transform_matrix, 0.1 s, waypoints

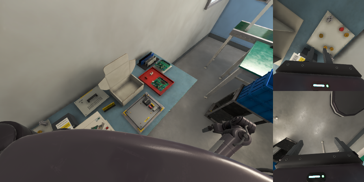R 317 -467 49, 0 0 -100, 0 100 0, 110. L 59 604 159, 0 0 -100, 10 100 0, 30. Base. Head 10 58. Camera 119 13 742, 52 9 -85, 17 -99 0
right matrix: -1.000 0.000 -0.002 0.317 0.000 1.000 -0.001 -0.467 0.002 -0.001 -1.000 0.049; gripper: 0.110
left matrix: -0.995 0.099 0.001 0.059 0.099 0.995 -0.003 0.604 -0.002 -0.003 -1.000 0.159; gripper: 0.030
base: 0.000 0.000 0.000
head: 0.173 1.011

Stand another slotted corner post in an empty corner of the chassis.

right matrix: -1.000 0.000 -0.001 0.317 0.000 1.000 0.000 -0.467 0.001 0.000 -1.000 0.049
left matrix: -0.997 0.081 -0.002 -0.018 0.081 0.997 -0.002 0.643 0.002 -0.002 -1.000 0.151
head: 0.158 1.008
